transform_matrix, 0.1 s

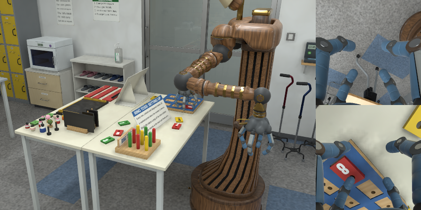R 412 -77 829, 0 -1 -100, 99 14 0, 106, tips 0 -62 179, 61 0 179, 0 64 179, -61 0 179. L -225 738 995, 0 0 -100, 97 -23 -1, 80, tips 0 49 179, 49 0 179, 0 -50 179, -50 0 179. Base. Camera -314 2165 1755, 37 -85 -37, -92 -40 1
right matrix: -0.138 0.990 -0.002 0.412 0.990 0.137 -0.008 -0.077 -0.008 -0.003 -1.000 0.829; gripper: 0.106; thumb: 0.000 -0.062 0.179; index: 0.061 0.000 0.179; middle: 0.000 0.064 0.179; ring: -0.061 0.000 0.179
left matrix: 0.226 0.974 -0.005 -0.225 0.974 -0.226 0.002 0.738 0.001 -0.005 -1.000 0.995; gripper: 0.080; thumb: 0.000 0.049 0.179; index: 0.049 0.000 0.179; middle: 0.000 -0.050 0.179; ring: -0.050 0.000 0.179
base: 0.000 0.000 0.000

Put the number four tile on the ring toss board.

right matrix: -0.257 0.966 0.005 0.412 0.966 0.257 -0.006 -0.018 -0.007 0.004 -1.000 0.829; gripper: 0.103; middle: 0.000 0.062 0.179
left matrix: 0.226 0.974 -0.003 -0.225 0.974 -0.226 0.002 0.738 0.001 -0.004 -1.000 0.995; thumb: 0.000 0.049 0.180; middle: 0.000 -0.049 0.179; ring: -0.049 0.000 0.179
